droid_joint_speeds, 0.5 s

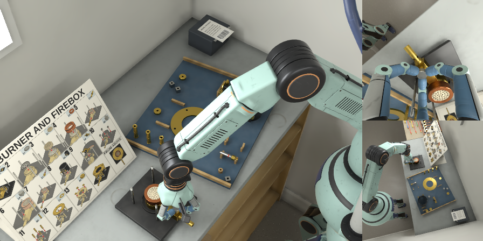R joints -50 42 92 -6 43 29, 347 422 51, 0 0 -100, 90 43 0, 15, tips 0 -17 131, 13 8 131, -13 7 132. Torso joints 308. Base. Camera -48 901 1229, 39 -49 -78, -79 -61 0

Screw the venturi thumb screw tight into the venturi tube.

[0.00, 0.00, 0.00, 0.01, 0.00, -1.79, 0.88, 0.000, -0.009, 0.004, 0.010, 0.006, 0.005, -0.011, 0.006, 0.005, 0.000, 0.000, 0.000, 0.000]
